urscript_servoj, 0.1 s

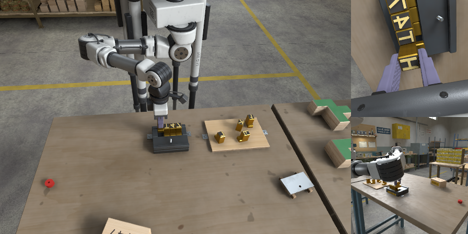R joints 102 95 -76 136 -76 96 -40, 511 -181 955, 0 0 -100, 97 -26 0, 28. Torso joints 611. Base. Camera 1070 -355 1623, -62 26 -74, 36 93 3
servoj([1.7799, 1.6535, -1.3233, 2.3685, -1.3348, 1.6837, -0.7002])
rq_move(191)
set_torso([0.611])
set_base([0.000, 0.000, 0.0000])

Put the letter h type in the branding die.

servoj([1.7833, 1.6328, -1.3717, 2.3824, -1.3842, 1.6626, -0.6978])
rq_move(255)
set_base([0.000, 0.000, 0.0001])
